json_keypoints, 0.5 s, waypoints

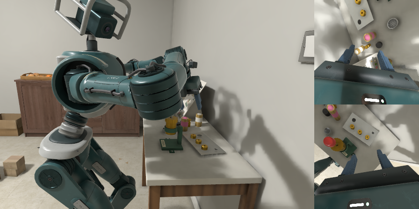R 417 -120 1015, 39 29 -87, 81 -57 17, 60. L 420 221 974, 46 -19 -87, -73 48 -49, 68. Base. Camera 219 -813 1208, 9 96 -26, 100 -9 4
{"right": {"points": [369.3, -155.6, 1119.2, 384.3, -97.8, 1007.8, 448.7, -143.0, 1021.6]}, "left": {"points": [364.5, 243.2, 1078.2, 388.2, 242.0, 952.5, 452.3, 199.6, 996.0]}, "base": [0.0, 0.0, 0.000]}

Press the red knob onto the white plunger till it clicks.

{"done": true}
